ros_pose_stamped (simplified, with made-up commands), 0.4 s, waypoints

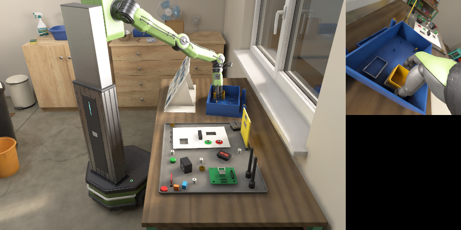R 423 -565 41, 14 2 -99, -89 -43 -14, 62, tips 15 8 124, 23 85 126, 6 85 125, -10 40 66. Base. Camera -1079 -1302 825, 70 52 -49, 59 -81 -2
pose: {position: {x: 0.4227, y: -0.5651, z: 0.0410}, orientation: {x: -0.844, y: 0.531, z: -0.055, w: 0.048}}
gripper: {position: 0.0618}
thumb: {thumb_x: 0.0154, thumb_y: 0.0084, thumb_z: 0.1245}
index: {index_x: 0.0235, index_y: 0.0848, index_z: 0.1256}
middle: {middle_x: 0.0064, middle_y: 0.0854, middle_z: 0.1251}
ring: {ring_x: -0.0099, ring_y: 0.0403, ring_z: 0.0657}
base: {forward: 0.0000, left: 0.0000, turn_left: 0.000}

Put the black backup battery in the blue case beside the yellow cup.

pose: {position: {x: 0.4207, y: -0.5737, z: 0.1110}, orientation: {x: -0.852, y: 0.523, z: -0.034, w: 0.006}}
gripper: {position: 0.0617}
thumb: {thumb_x: 0.0152, thumb_y: 0.0085, thumb_z: 0.1245}
index: {index_x: 0.0234, index_y: 0.0847, index_z: 0.1259}
middle: {middle_x: 0.0065, middle_y: 0.0856, middle_z: 0.1251}
ring: {ring_x: -0.0099, ring_y: 0.0403, ring_z: 0.0658}
